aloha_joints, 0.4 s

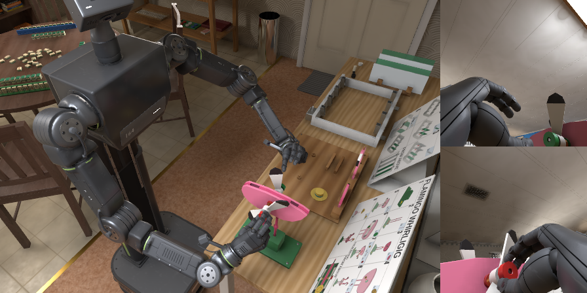R joints 17 4 -9 68 132 -63 -66, 535 -27 220, 3 100 1, 65 -2 76, 18, tips 13 23 105, 20 53 105, 5 53 105, -8 34 51, -18 34 46. L joints 36 46 -70 68 32 73 63, 519 184 221, 22 -97 0, -44 -10 -89, 36, tips 13 -15 105, 20 -64 106, 5 -64 106, -8 -34 55, -18 -33 50. Torso joints 827. Base. Camera 733 -494 981, -41 59 -70, 84 53 -4
[0.634, 0.811, -1.229, 1.179, 0.566, 1.278, 1.108, 0.45, 0.013, -0.015, 0.105, 0.020, -0.064, 0.106, 0.005, -0.064, 0.106, -0.008, -0.034, 0.055, -0.018, -0.033, 0.050, 0.303, 0.076, -0.151, 1.185, 2.297, -1.104, -1.147, 0.22, 0.013, 0.023, 0.105, 0.020, 0.053, 0.105, 0.005, 0.053, 0.105, -0.008, 0.034, 0.051, -0.018, 0.034, 0.046, 0.827, 0.000, 0.000, 0.000]

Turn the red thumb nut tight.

[0.635, 0.810, -1.229, 1.177, 0.566, 1.278, 1.109, 0.45, 0.014, -0.015, 0.105, 0.020, -0.063, 0.105, 0.005, -0.064, 0.106, -0.008, -0.034, 0.055, -0.017, -0.033, 0.049, 0.267, 0.424, -0.522, 1.595, 2.104, -0.424, -0.083, 0.03, 0.014, 0.037, 0.101, 0.019, 0.048, 0.104, 0.005, 0.047, 0.103, -0.008, 0.035, 0.048, -0.018, 0.035, 0.043, 0.826, 0.000, 0.000, 0.000]
